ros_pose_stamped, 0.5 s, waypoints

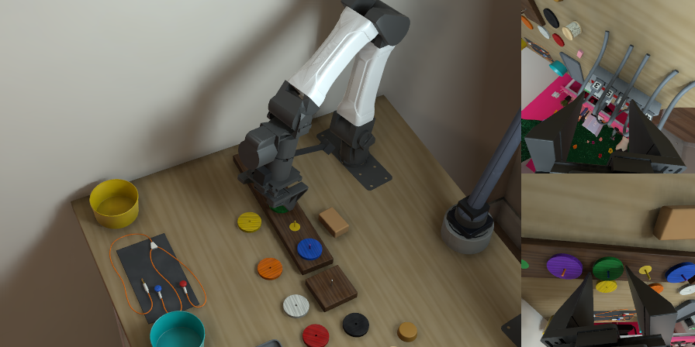R 278 -265 36, 25 4 -97, -18 98 0, 56. L 302 336 143, 58 -41 -71, 14 90 -41, 75. Camera 939 675 1433, -36 -55 -75, -84 55 0
right_pose: {position: {x: 0.2780, y: -0.2646, z: 0.0365}, orientation: {x: -0.091, y: 0.988, z: 0.011, w: 0.126}}
right_gripper: {position: 0.0560}
left_pose: {position: {x: 0.3017, y: 0.3361, z: 0.1433}, orientation: {x: -0.002, y: 0.923, z: -0.223, w: 0.312}}
left_gripper: {position: 0.0750}

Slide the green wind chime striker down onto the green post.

right_pose: {position: {x: 0.2773, y: -0.2650, z: 0.0384}, orientation: {x: -0.091, y: 0.988, z: 0.012, w: 0.122}}
right_gripper: {position: 0.0388}
